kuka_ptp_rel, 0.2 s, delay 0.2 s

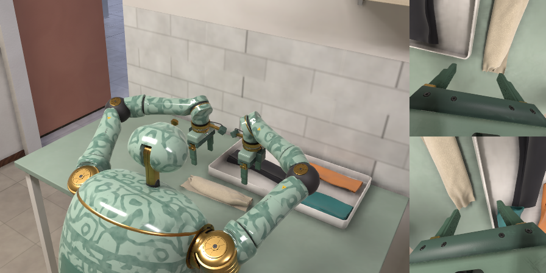R joints 134 21 -97 86 -110 110 119, 606 -80 115, 11 0 -99, 99 0 11, 84. L joints 137 29 -101 92 -108 107 -63, 600 131 116, 12 0 -99, -99 1 -12, 93. Torso joints 111. Base. Camera -497 -639 972, 71 49 -50, 58 -81 2

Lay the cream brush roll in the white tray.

R: PTP_REL {A1 -0.49, A2 1.30, A3 0.33, A4 2.38, A5 0.34, A6 0.02, A7 1.11}
R: GRIP(89.9)
L: PTP_REL {A1 -0.35, A2 1.27, A3 0.03, A4 2.03, A5 0.40, A6 0.21, A7 0.82}
L: GRIP(99.7)
